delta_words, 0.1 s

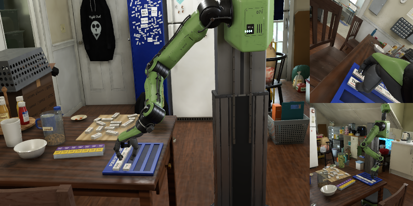R -158 585 1240, -12 99 1, -98 -12 14, 29, tips 15 25 124, 24 69 126, 6 69 126, -10 42 62. Base. Camera 653, -2 28 96, 100 7 0

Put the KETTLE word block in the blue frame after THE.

R right 2 up 31 near 16 tipnear 3 ccw 5 tipleft 2 close 1t500500500i500500500m500499500r500499503 B500500500
